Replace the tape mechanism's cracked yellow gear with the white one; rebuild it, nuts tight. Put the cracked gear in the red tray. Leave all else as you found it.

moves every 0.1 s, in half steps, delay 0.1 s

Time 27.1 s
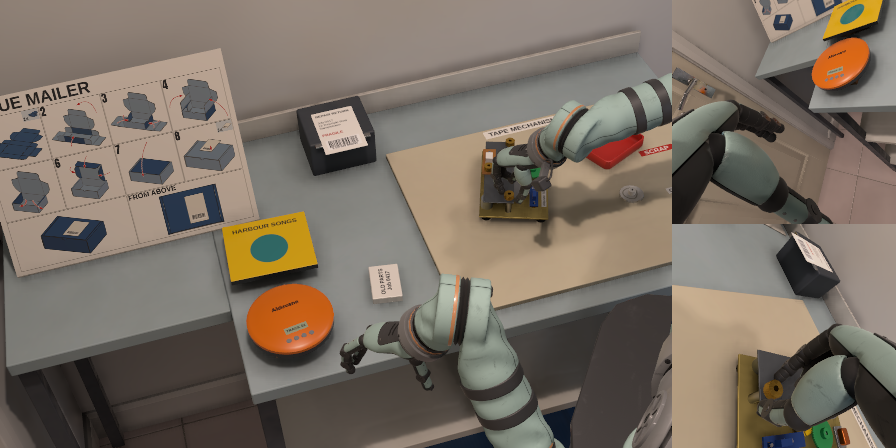C546 R551790544499600499435500576011t512523604i513557606m505537562e640735539 L499758434500600500592500460080t513510603i518411604m503411605e549770387

R499498498501574497500
R501498497501556497500
R501498496502538499500
R499498496502522499500
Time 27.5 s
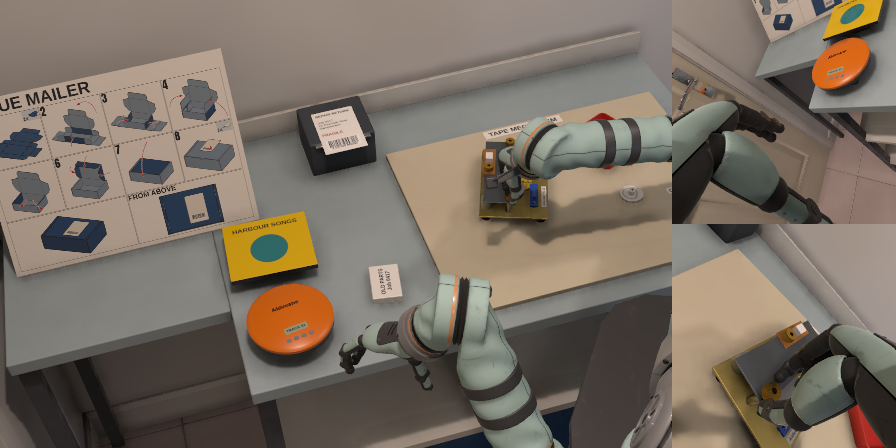C546 R551790544499600500488500599011t512523604i513557606m505537562e629753528 L499758434500600500592500460080t513510603i518411604m503411605e549770387

hold
hold
hold
Rt500503500i500495500
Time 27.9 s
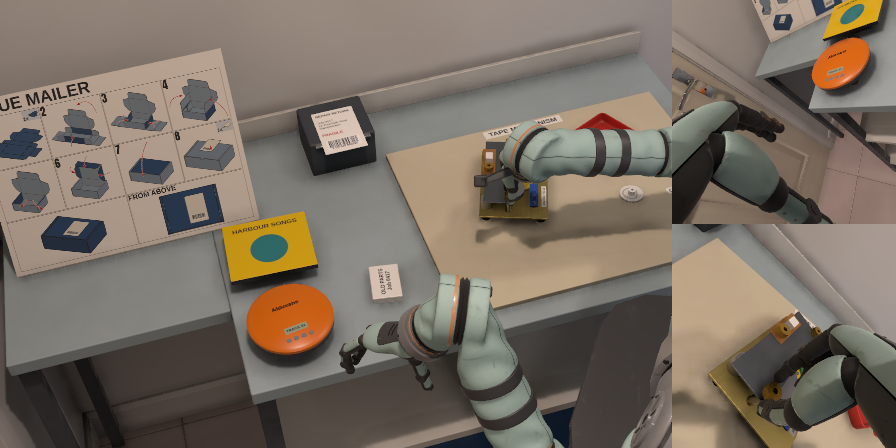C546 R551790544499600501497499600011t512523604i513557606m505537562e626757525 L499758434500600500592500460080t513510603i518411604m503411605e549770387

Rt500505500i500493500
R501496497500498500500
R501496497500496500500t500505500i500493499
R501496497500494500500t501502499i501495498
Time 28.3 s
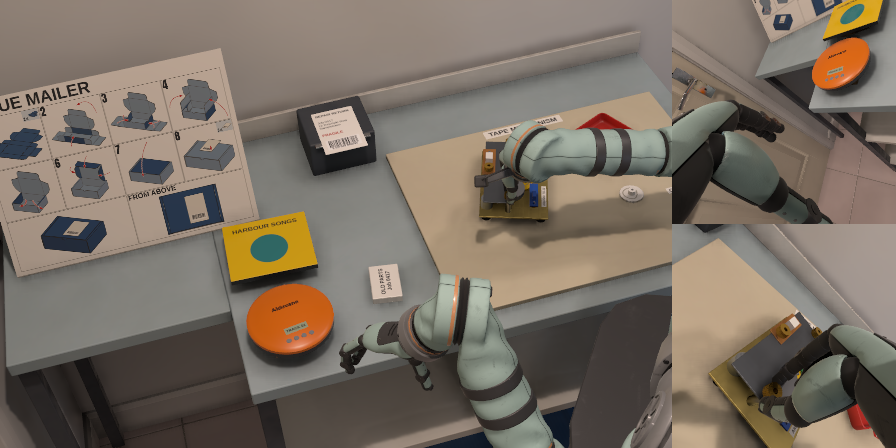C546 R551790544499600501496499600006t513526605i513552606m505537562e626756525 L499758434500600500592500460080t513510603i518411604m503411605e549770387

R501496497500490500500t501506498i502491497m500500499
R503496495500474500500t501511497i502488496m500500497
R503496495500454500500t501511496e537442547
R503496495500430500500t500510497m500500497
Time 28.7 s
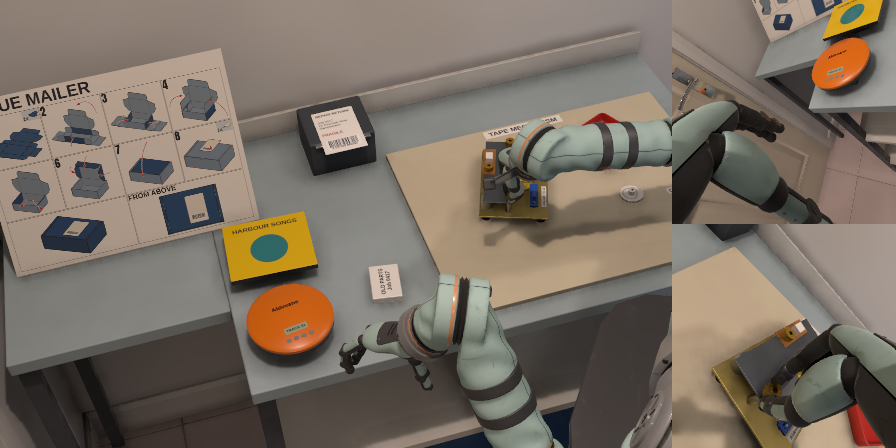C546 R551790544500600501481499598004t513527604i513550606m505537560e629753528 L499758434500600500592500460080t513510603i518411604m503411605e549770387

R503496495500412500500i502488496m500500497
R503496495498404501500
R503496495498402501500m500500497
R503496495497400499500
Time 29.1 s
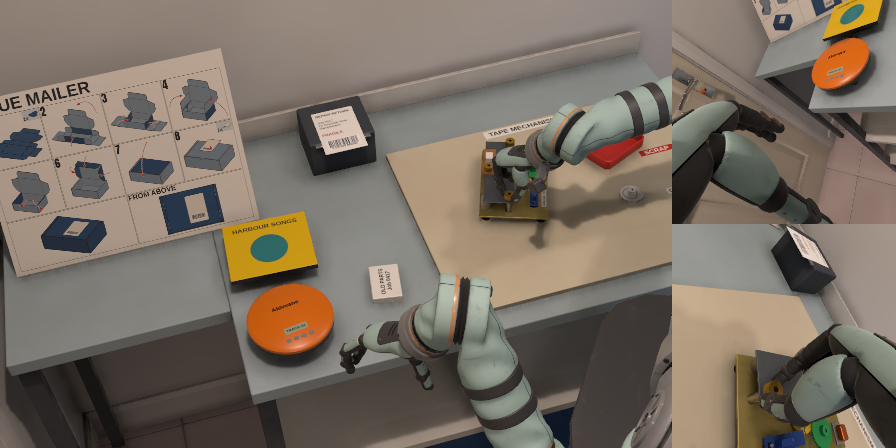C546 R551790544500600501425500566003t514528604i513551606m505537557e640733540 L499758434500600500592500460080t513510603i518411604m503411605e549770387

R503496495497404499500
R503496497498418501500t500507498m500500498
R504496499499432503500e462422525
R502496499500440500500
